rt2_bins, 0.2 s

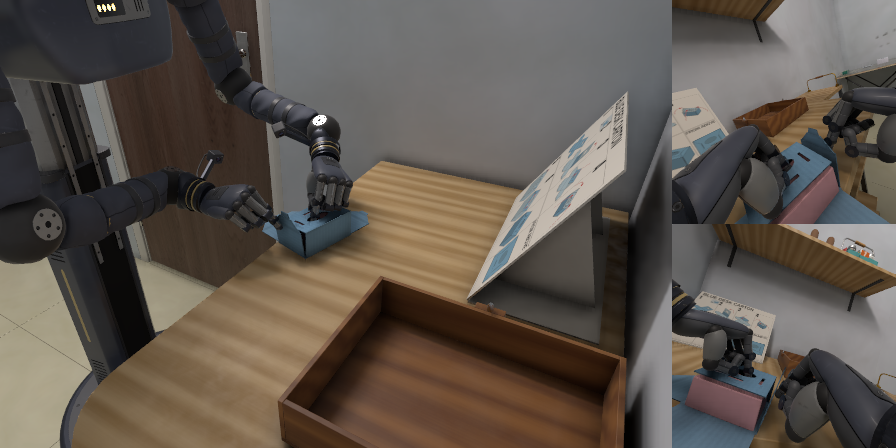R 346 30 55, 74 15 -65, 66 -34 67, 0, tips 21 44 80, 17 47 124, 7 44 74, -10 40 66, -22 39 60. L 402 83 49, -1 -56 -83, -62 65 -44, 0, tips 21 -44 81, 17 -49 125, 6 -43 74, -10 -40 66, -22 -39 60. Base. Camera 698 -604 478, -30 81 -51, 94 34 0

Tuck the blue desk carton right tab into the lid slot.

0 135 129 133 167 146 101 255 128 128 128 128 128 128 128 128 128 128 128 128 128 128 128 128 128 128 128 128 128 255 128 128 128 128 128 128 128 128 128 128 128 128 128 128 128 128 128 128
